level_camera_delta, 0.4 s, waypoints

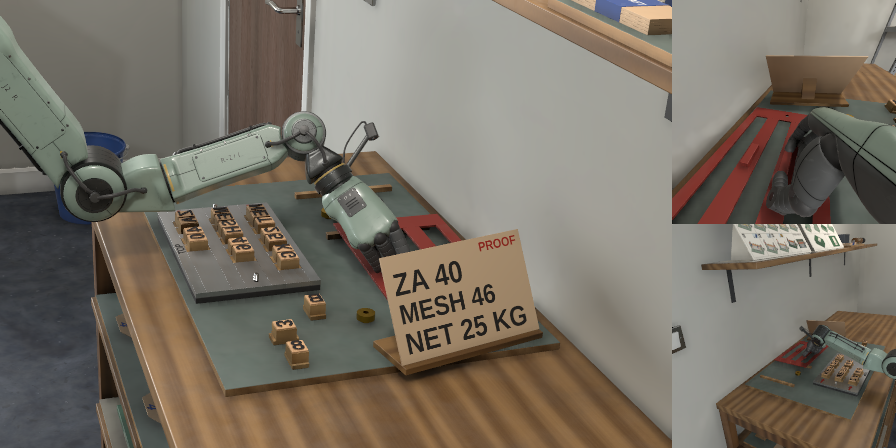R 152 798 1642, 53 83 19, 30 3 -95, 20, tips 22 28 129, 23 82 130, 8 52 83, -14 48 74. Base. Camera 819, 2 41 91, 100 -5 0

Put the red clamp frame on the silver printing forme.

R500486501502500494485t501518493i503482492m500500495r500502495 B500500500
